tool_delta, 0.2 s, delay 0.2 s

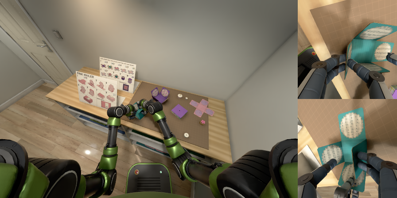R -65 714 454, -27 93 27, 65 38 -66, 45, tips 0 -32 146, 12 31 146, -12 30 146. L -124 730 400, 15 97 17, 66 -23 72, 0, tips 0 7 145, 12 -7 146, -12 -7 146. Base. Head 0 52. Camera 807, 0 79 62, 100 0 0

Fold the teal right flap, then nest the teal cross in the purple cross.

R500577483480500500499i500501500m500500500 L500500500500500500500t500491496i500511495m500507497 B500500500
